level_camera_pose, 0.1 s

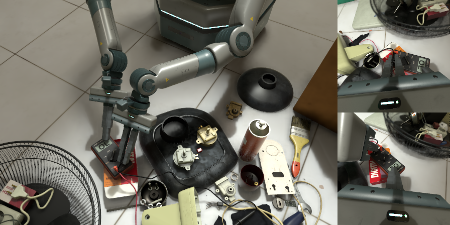R -220 823 477, -14 67 -73, -98 0 18, 0. L -148 803 383, -28 75 -60, -91 0 42, 9. Camera 915, 0 82 57, 100 0 0
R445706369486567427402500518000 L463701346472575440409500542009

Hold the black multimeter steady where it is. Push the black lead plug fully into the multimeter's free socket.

R445707370486568428402500518000 L463703345470572437409499542000
